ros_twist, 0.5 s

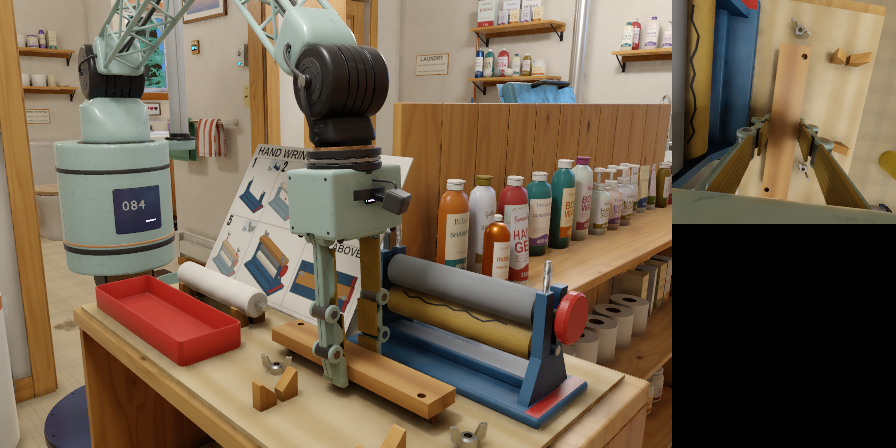R 1066 -132 45, 7 0 -100, 0 -100 0, 48. Camera 1519 -586 358, -71 67 -21, 68 73 0

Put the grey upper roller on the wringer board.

twist: {linear: {x: 0.000, y: 0.000, z: 0.008}, angular: {x: 0.00, y: 0.00, z: 0.00}}
gripper: {position: 0.069}
